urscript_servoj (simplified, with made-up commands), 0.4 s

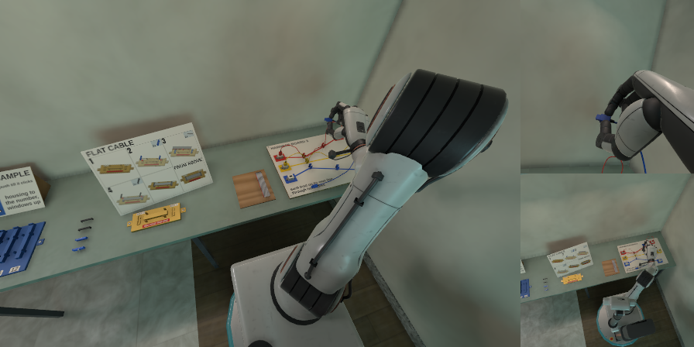R joints 54 15 132 -23 -82 64, 574 -337 1091, 85 1 -53, 50 -35 79, 2, tips 25 49 154, 26 81 157, 9 64 89, -14 62 79, -31 59 72. Torso joints 518. Base. Camera 13 134 1580, 59 -18 -78, -29 -96 0
servoj([0.9434, 0.2565, 2.3076, -0.3942, -1.4227, 1.1146])
rq_move(252)
set_thumb([0.025, 0.049, 0.154])
set_index([0.026, 0.081, 0.157])
set_middle([0.009, 0.064, 0.089])
set_ring([-0.014, 0.062, 0.079])
set_little([-0.031, 0.059, 0.072])
set_torso([0.518])
set_base([0.000, 0.000, 0.0000])

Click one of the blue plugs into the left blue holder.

servoj([0.9639, 0.2531, 2.2337, -0.7703, -1.3571, 0.8491])
rq_move(255)
set_thumb([0.029, 0.074, 0.141])
set_index([0.031, 0.056, 0.141])
set_ring([-0.015, 0.062, 0.079])
set_little([-0.031, 0.059, 0.073])
